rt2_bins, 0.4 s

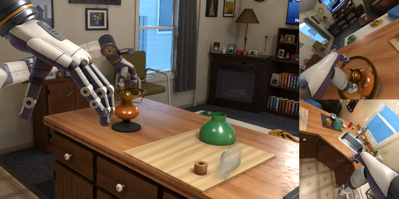R 459 -335 1294, 0 0 -100, 100 0 0, 96, tips 15 -12 123, 21 106 124, 4 106 125, -13 107 122, -28 104 102. L 516 715 1111, 8 6 -100, -51 -85 -9, 76, tips 15 -1 124, 24 -93 126, 6 -92 126, -10 -40 66, -22 -39 59. Base. Camera 566 -842 1449, 3 97 -25, 100 -2 3

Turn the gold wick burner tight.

0 128 128 128 128 128 128 0 128 128 128 128 128 128 128 128 128 128 128 128 128 128 128 126 130 106 118 141 151 52 128 128 128 128 128 128 128 128 128 128 128 128 128 128 128 128 128 128
